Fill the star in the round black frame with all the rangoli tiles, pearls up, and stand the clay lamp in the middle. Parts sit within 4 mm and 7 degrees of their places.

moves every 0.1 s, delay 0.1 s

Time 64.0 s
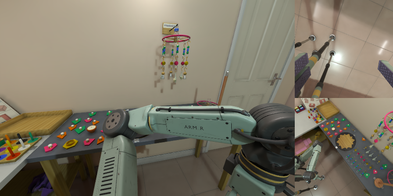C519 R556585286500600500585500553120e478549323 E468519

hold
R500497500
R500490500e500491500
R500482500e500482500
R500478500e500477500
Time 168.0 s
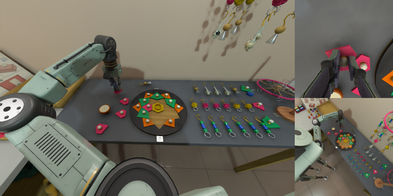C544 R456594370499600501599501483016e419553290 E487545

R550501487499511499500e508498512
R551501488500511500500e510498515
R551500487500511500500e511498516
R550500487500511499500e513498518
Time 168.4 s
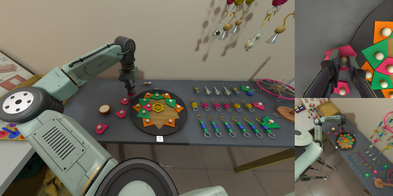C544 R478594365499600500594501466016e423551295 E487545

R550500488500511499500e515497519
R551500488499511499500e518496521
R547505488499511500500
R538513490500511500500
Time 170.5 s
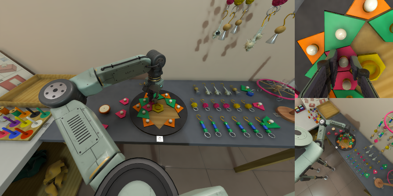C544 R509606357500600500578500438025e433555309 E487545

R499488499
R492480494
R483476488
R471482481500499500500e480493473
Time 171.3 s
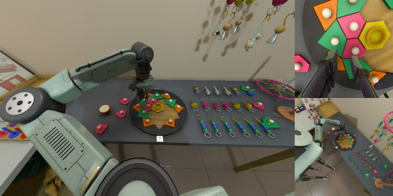C544 R493595346500600500579500438025e421553293 E487545

R456500471499499501500e479493445
R457500471e482503449
R456500471499499500500e485503445
R457500472e491496443
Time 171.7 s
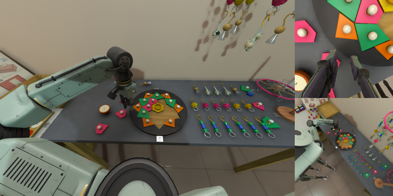C544 R474596333500600500579500439025e411553270 E487545

R457500471e494501445
R457500471500499501500e498501444
R457501472e503497445
R461502474e504502453
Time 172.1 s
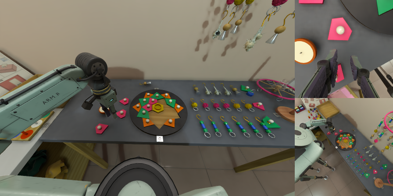C544 R455596321500600500580500440025e409553245 E487545

R467505478e505502461
R480509487e506496475
R492511495499499500500e505492489
R499508499
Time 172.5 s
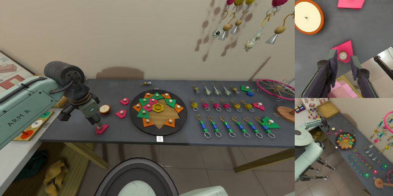C544 R442598312500600500580500440025e411553228 E487545

hold
hold
hold
R500510500
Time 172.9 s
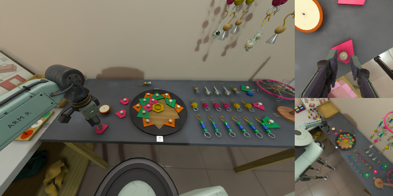C544 R441600312500600500581500441025e411552228 E487545

R499518500
R499518500
R500513501
R500507501
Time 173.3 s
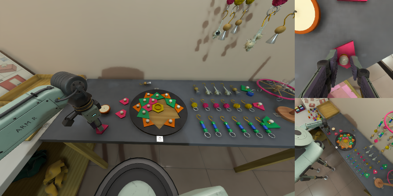C544 R441606312500600499581500441025e410555228 E487545

hold
R500500499
R500500499500500500475
hold
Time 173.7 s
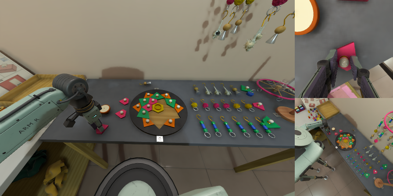C544 R441607312500600500581500441025e410556228 E487545

hold
hold
hold
hold
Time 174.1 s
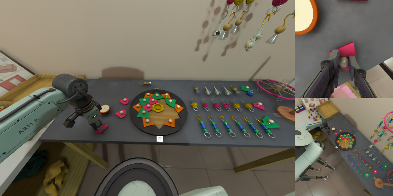C544 R441607312500600500581500441016e410556228 E487545

R500499500
R500494500e502493499
R501487501
R507476504500497500500
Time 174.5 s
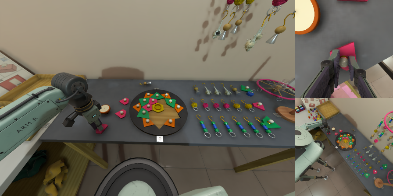C544 R441605312500600500581500441016e410555227 E487545

R515470508500494500500
R528476516500492500500e503475525
R541487523500492500500e504473537
R546496526500492500500e501485547
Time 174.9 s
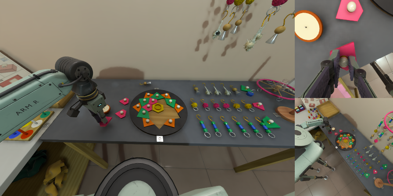C544 R450595317500600500586500448016e412547234 E487545

R548499526500492500500e499496553
R547500526501492499500e501502556
R547501526501493499500e505502556
R547501526501493499500e510505559
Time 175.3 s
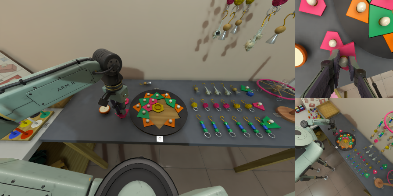C544 R470595328499600500591500459016e413543256 E487545

R548500527500492500500e515504561
R548500527500492500500e520499556
R548500526501492499500e523503554
R548500526501492499500e527502551
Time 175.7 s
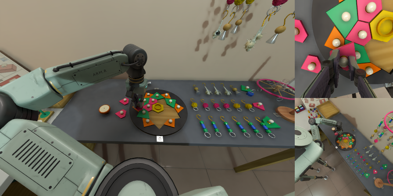C544 R491595339499600499595500469016e419543282 E487545

R547500526501492500500
R547500526501492500500e534501545
R546502525501493499500e533509543
R541509523500493499500e531509536
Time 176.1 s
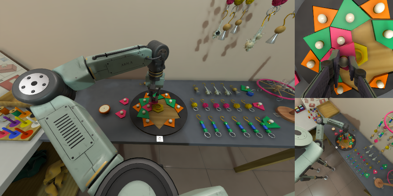C544 R509594349499600500598501480016e432543303 E487545

R531514518501492500500
R517515510501493500500
R505514503501495499500
R499509500
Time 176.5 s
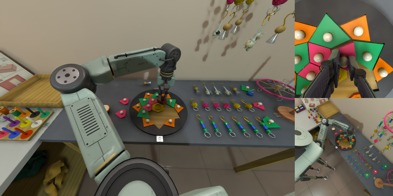C544 R523600357499600500600501491016e444546315 E487545

hold
hold
hold
R500504499
R500507499
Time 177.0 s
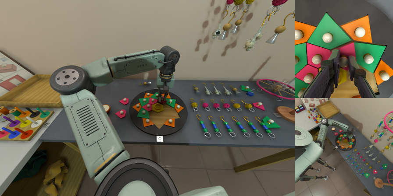C544 R523602357500600500600500492016e443547315 E487545

R500508500
R499508500
R499506500
R500504500500499500510
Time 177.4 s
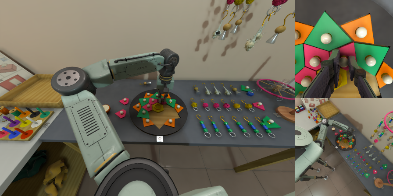C544 R523605356500600500600500492016e442548315 E487545

R500502500500499500509
hold
hold
R500499500
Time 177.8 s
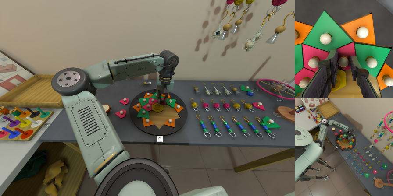C544 R523606356500600500600500493025e442549315 E487545

R500495500
R500488499
R502480491500501500500e501487495
R504475481
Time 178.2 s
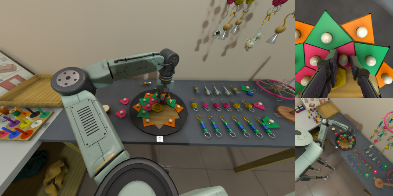C544 R523603356500600500600500493025e442548315 E487545

R506481466500501500500
R509491454e495499495
R510498449499501500500e495507499
R510500449499502500500e497504499
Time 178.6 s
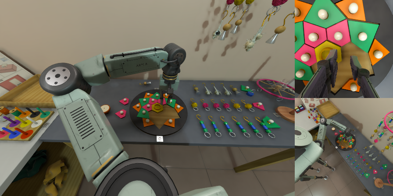C544 R525596343500600501600500492025e441544311 E487545

R508502453e499499498
R507503460499501500500
R505507473499501500500
R503509488
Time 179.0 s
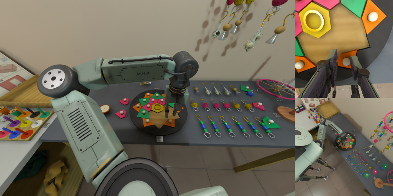C544 R529596323500600501599500490025e440544311 E487545

R501506497
hold
hold
R500509500
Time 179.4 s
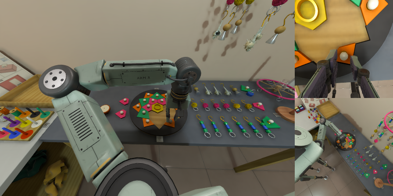C544 R530599320500600500599500489025e440544311 E487545

R500517499
R500517499
R500512500
R501506500
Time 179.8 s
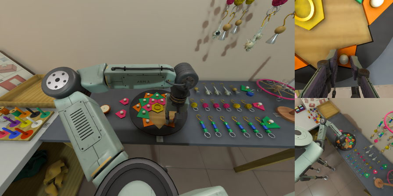C544 R529604320500600500599500489025e440547312 E487545

hold
R500500500
R499500500500500500475
hold
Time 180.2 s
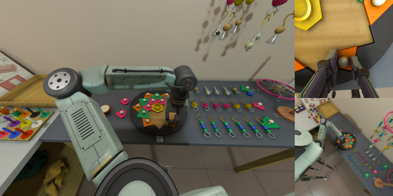C544 R530606320500600500599500489025e440547312 E487545

R500500500
hold
hold
hold
